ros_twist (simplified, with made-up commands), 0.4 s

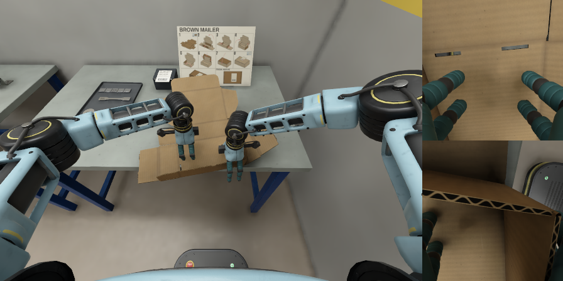R 455 -77 863, 2 1 -100, -99 -15 -2, 112, tips 19 -66 131, 19 65 131, -19 65 131, -19 -66 131. L 500 91 895, 1 -1 -100, 100 10 1, 59, tips 19 38 131, 19 -37 131, -19 -38 131, -19 37 131. Base. Head 0 52. Camera 127 0 1432, 61 0 -79, 0 -100 0

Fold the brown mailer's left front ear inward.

right_twist: {linear: {x: -0.001, y: 0.001, z: 0.001}, angular: {x: 0.00, y: 0.00, z: 0.00}}
right_gripper: {position: 0.112}
right_thumb: {thumb_x: 0.000, thumb_y: 0.000, thumb_z: 0.000}
right_index: {index_x: 0.000, index_y: 0.000, index_z: 0.000}
right_middle: {middle_x: 0.000, middle_y: 0.003, middle_z: 0.000}
right_ring: {ring_x: 0.000, ring_y: 0.000, ring_z: 0.000}
left_twist: {linear: {x: -0.100, y: 0.106, z: 0.060}, angular: {x: -0.12, y: -0.10, z: -0.91}}
left_gripper: {position: 0.062}
left_thumb: {thumb_x: 0.000, thumb_y: 0.003, thumb_z: 0.000}
left_index: {index_x: 0.000, index_y: -0.004, index_z: 0.000}
left_middle: {middle_x: 0.000, middle_y: -0.004, middle_z: -0.001}
left_ring: {ring_x: 0.000, ring_y: 0.002, ring_z: 0.000}
cmd_vel: {linear: {x: 0.000, y: 0.000}, angular: {z: 0.000}}
head: {pan: 0.00, tilt: 0.00}
